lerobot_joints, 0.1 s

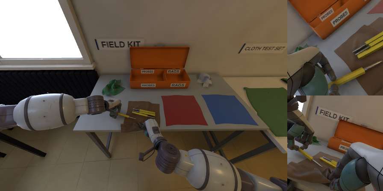R joints 40 43 -66 136 -25 -68 84, 506 -7 850, 42 30 -86, 90 1 44, 0, tips 20 48 154, 31 63 155, 6 63 154. L joints 91 60 -96 122 33 -57 68, 622 186 839, -1 0 -100, -98 22 1, 1, tips 25 -42 133, 27 -70 136, 8 -55 79. Torso joints 482. Base. Head 0 45. Camera 196 0 1448, 71 0 -71, 0 -100 0
{"right_j1.pos": 40.0, "right_j2.pos": 43.3, "right_j3.pos": -65.9, "right_j4.pos": 136.0, "right_j5.pos": -25.1, "right_j6.pos": -67.9, "right_j7.pos": 84.2, "right_grip.pos": 0, "right_thumb_x.pos": 19.7, "right_thumb_y.pos": 47.8, "right_thumb_z.pos": 154.2, "right_index_x.pos": 30.7, "right_index_y.pos": 63.3, "right_index_z.pos": 155.1, "right_middle_x.pos": 6.3, "right_middle_y.pos": 62.6, "right_middle_z.pos": 154.0, "left_j1.pos": 91.5, "left_j2.pos": 59.6, "left_j3.pos": -96.1, "left_j4.pos": 122.0, "left_j5.pos": 32.7, "left_j6.pos": -56.7, "left_j7.pos": 67.9, "left_grip.pos": 0, "left_thumb_x.pos": 24.6, "left_thumb_y.pos": -41.7, "left_thumb_z.pos": 133.2, "left_index_x.pos": 27.2, "left_index_y.pos": -70.2, "left_index_z.pos": 135.9, "left_middle_x.pos": 8.5, "left_middle_y.pos": -55.2, "left_middle_z.pos": 79.3, "t1.pos": 482.1, "forward.pos": 0.0, "left.pos": 0.0, "turn_left.pos": 0.0, "pan.pos": 0.1, "tilt.pos": 45.1}

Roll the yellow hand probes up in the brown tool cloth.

{"right_j1.pos": 38.7, "right_j2.pos": 42.8, "right_j3.pos": -66.5, "right_j4.pos": 135.9, "right_j5.pos": -29.1, "right_j6.pos": -68.3, "right_j7.pos": 84.2, "right_grip.pos": 0, "right_thumb_x.pos": 22.6, "right_thumb_y.pos": 66.2, "right_thumb_z.pos": 148.1, "right_index_x.pos": 29.2, "right_index_y.pos": 50.4, "right_index_z.pos": 150.6, "right_middle_x.pos": 6.5, "right_middle_y.pos": 58.5, "right_middle_z.pos": 151.8, "left_j1.pos": 91.5, "left_j2.pos": 59.6, "left_j3.pos": -96.1, "left_j4.pos": 122.0, "left_j5.pos": 32.7, "left_j6.pos": -56.7, "left_j7.pos": 67.9, "left_grip.pos": 0, "left_thumb_x.pos": 25.4, "left_thumb_y.pos": -46.4, "left_thumb_z.pos": 131.3, "left_index_x.pos": 28.1, "left_index_y.pos": -65.5, "left_index_z.pos": 133.5, "left_middle_x.pos": 8.4, "left_middle_y.pos": -55.3, "left_middle_z.pos": 79.2, "t1.pos": 482.1, "forward.pos": -0.1, "left.pos": 0.0, "turn_left.pos": 0.0, "pan.pos": 0.1, "tilt.pos": 45.0}
